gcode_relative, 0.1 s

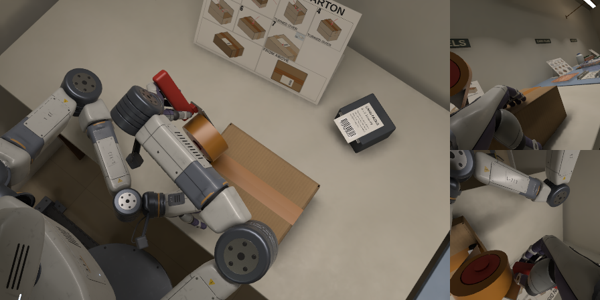R 490 102 296, 70 -27 -66, -22 80 -56, 16, tips 19 28 124, 20 60 126, 4 58 126, -13 55 122, -28 55 109. L 420 -101 97, 42 -57 -70, -74 23 -63, 86, tips 15 4 124, 21 -97 126, 4 -98 125, -12 -99 121, -28 -98 105. Base. Camera 273 -303 1317, 22 25 -94, 76 -65 0

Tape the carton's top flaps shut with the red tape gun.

T1 G91 G1 X-0.7 Y2.8 Z1.9 A-1.7 B-0.4 C0.0 S0.8
T1 M100 (thumb) -1.1 -1.7 1.0
T1 M100 (index) -0.3 -1.2 -0.6
T1 M100 (middle) 0.1 -1.0 -0.9
T1 M100 (little) 0.6 -1.3 -0.3
T2 G91 G1 X0.0 Y0.0 Z0.0 A0.0 B0.0 C0.0 S83.6
